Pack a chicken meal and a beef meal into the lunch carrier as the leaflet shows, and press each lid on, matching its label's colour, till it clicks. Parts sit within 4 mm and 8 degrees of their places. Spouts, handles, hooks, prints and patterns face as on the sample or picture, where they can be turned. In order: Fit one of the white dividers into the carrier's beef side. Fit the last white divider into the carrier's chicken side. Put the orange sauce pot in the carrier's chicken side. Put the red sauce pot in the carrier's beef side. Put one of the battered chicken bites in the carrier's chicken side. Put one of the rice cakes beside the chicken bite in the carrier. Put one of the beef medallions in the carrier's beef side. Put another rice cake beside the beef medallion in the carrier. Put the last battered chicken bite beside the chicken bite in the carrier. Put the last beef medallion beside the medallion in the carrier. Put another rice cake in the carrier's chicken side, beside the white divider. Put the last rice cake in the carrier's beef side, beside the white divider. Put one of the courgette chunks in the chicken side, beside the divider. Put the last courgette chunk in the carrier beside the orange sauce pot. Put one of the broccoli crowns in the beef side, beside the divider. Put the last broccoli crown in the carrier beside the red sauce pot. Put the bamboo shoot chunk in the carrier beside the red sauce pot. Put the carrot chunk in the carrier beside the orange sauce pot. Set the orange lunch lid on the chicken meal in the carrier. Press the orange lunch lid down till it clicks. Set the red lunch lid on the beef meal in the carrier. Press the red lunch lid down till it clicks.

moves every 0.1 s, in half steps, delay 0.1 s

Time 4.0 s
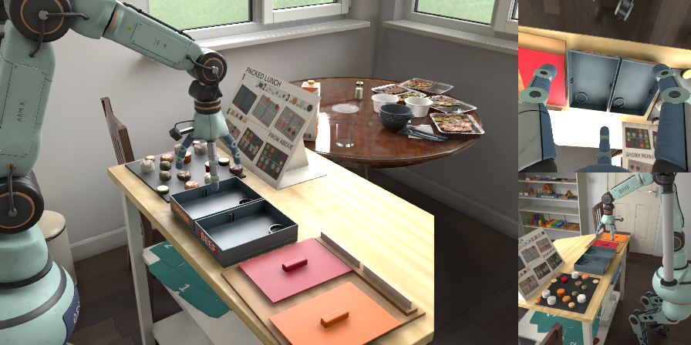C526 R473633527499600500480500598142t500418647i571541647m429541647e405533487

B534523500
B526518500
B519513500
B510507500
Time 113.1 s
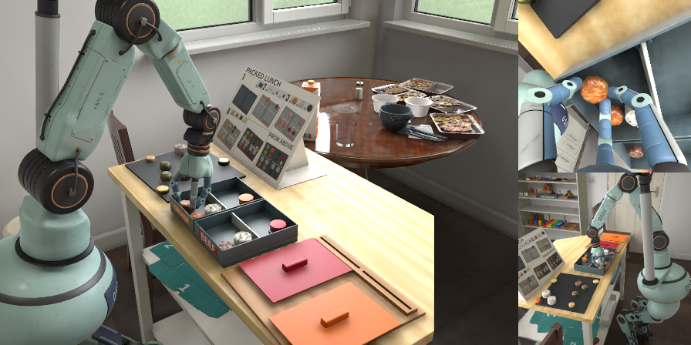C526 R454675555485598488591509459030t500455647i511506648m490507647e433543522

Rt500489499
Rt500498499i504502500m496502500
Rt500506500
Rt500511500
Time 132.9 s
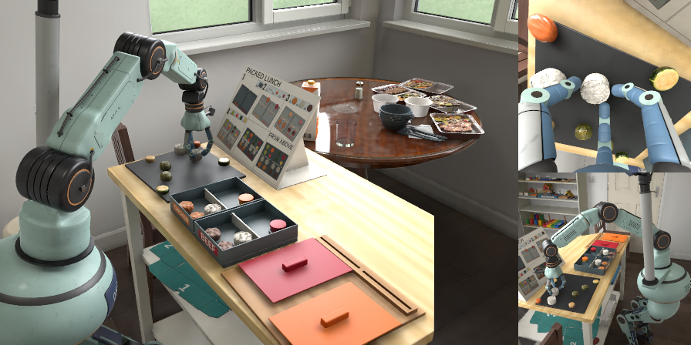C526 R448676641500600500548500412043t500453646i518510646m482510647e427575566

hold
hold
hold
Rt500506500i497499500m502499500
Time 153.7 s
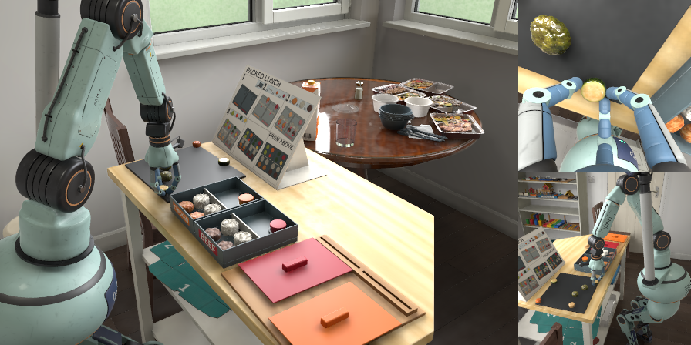C526 R430678581500600501552501415029t500455647i509505647m490506647e422543533

Rt500508499
R500498500
R500484500
R503464499500498500500
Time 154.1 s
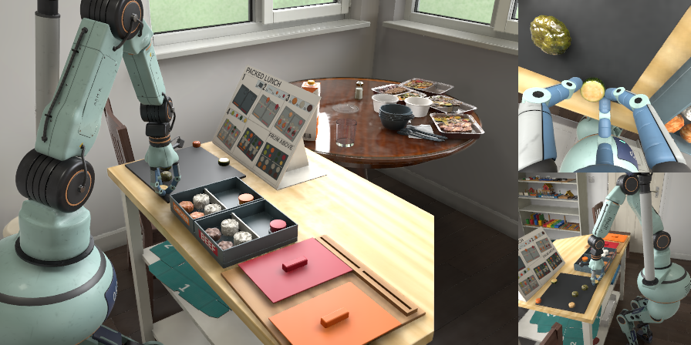C526 R430678581500600500552501415026t500455647i508504647m492505647e422543533

R509440497502492501500
R524422492502488504500t500495501i502503501m498503501
R559430483504484505500
R553464484502486504500i502503501
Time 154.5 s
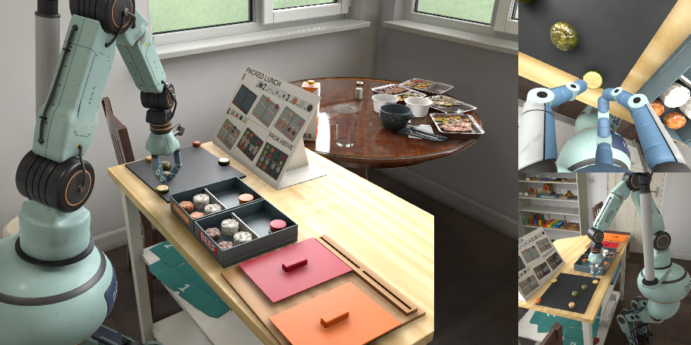C526 R433666581499600502556502417019t500461646i506502645m493502646e420538523

R523492494
hold
hold
R493506503498494499500
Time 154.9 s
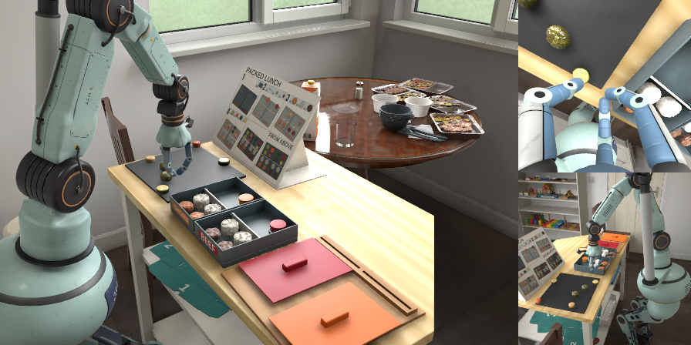C526 R440661579497600503561504421026t500457647i508505646m491505646e421537519

R487514506499490497500
R475524513498486496500
R467532514498484496500
R467532514498486496500
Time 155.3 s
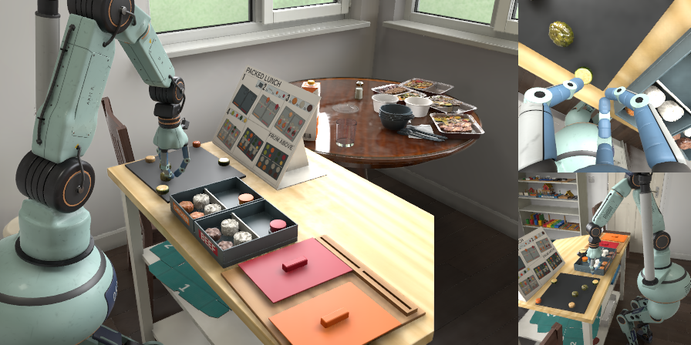C526 R437664580498600501566502425026t500457647i508505646m491505646e420538522

R472526513498488499500
R483514508
R494506501500498500500
hold
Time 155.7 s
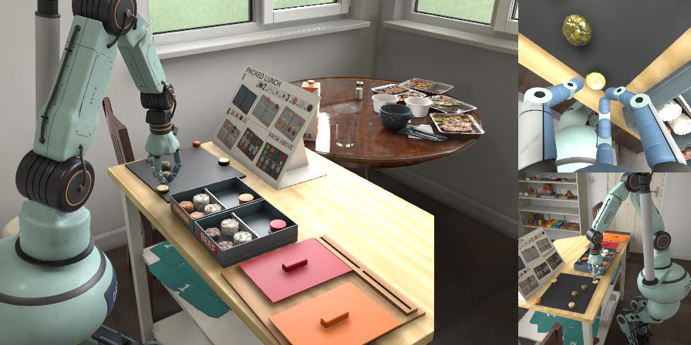C526 R431670583500600500573500431026t500457647i508505646m491505646e420540528

hold
Rt500496500i505503500m495503500
hold
hold
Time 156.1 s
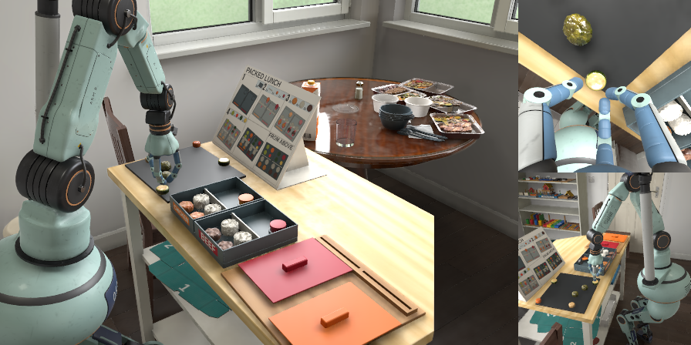C526 R431670582500600500573500431030t500455647i510506646m489506646e420540528

Rt500499500
hold
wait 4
R502516501
R502534501
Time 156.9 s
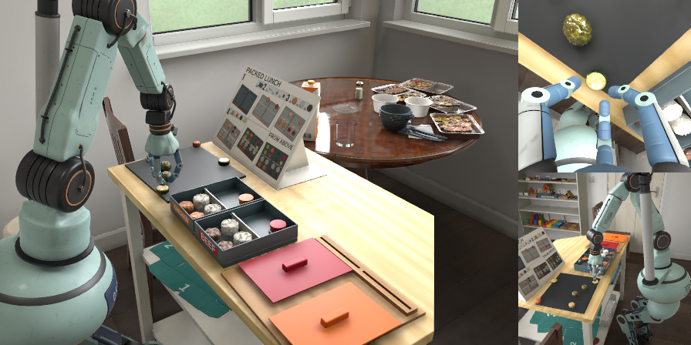C526 R431670582500600500573500431036t500453647i513507646m486508646e420540528

R502538501
R502530501
R501522498
R501514498
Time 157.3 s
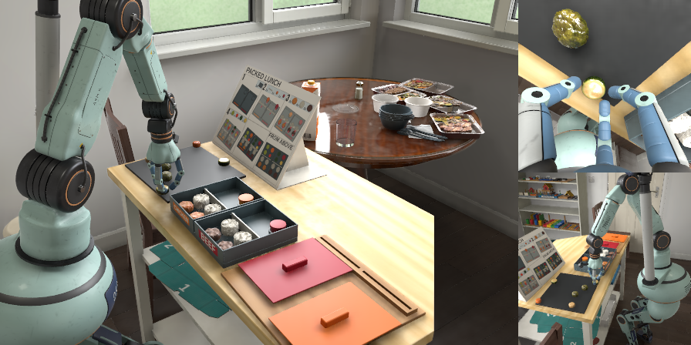C526 R431677583500600500573500431036t500453647i513507646m486508646e422543533

hold
hold
hold
Rt500504500i496498500m504498500
hold
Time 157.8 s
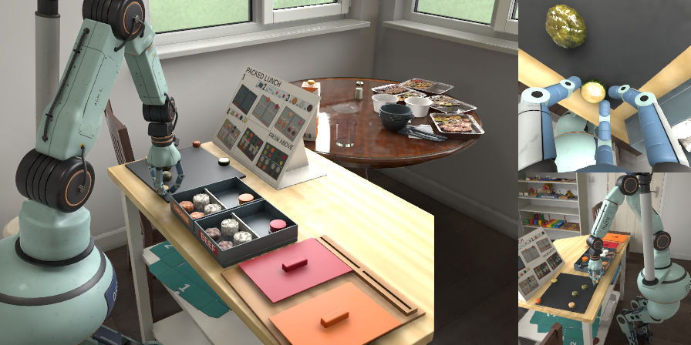C526 R432679582500600500573500431036t500453647i513507646m486508646e423544534

Ri496498500m504498500
Rt500504500i496498500m504497500
Rt500506499
Rt500507499i496497500m503496500
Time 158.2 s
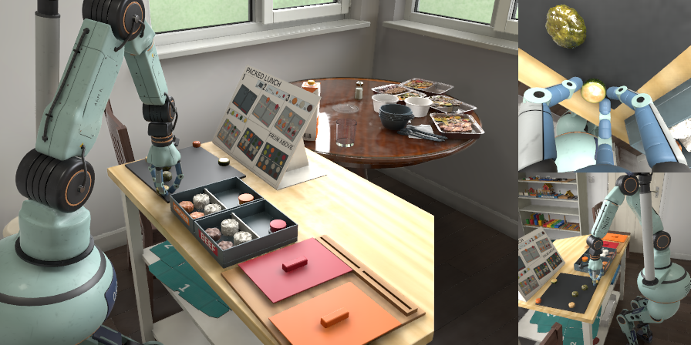C526 R432678583500600500573500431030t500455647i510506648m489507648e423544534

Rt500508498i495496498m505494498
Rt500508498i494495497m506493496
Rt500509498i495495497m505493496
hold
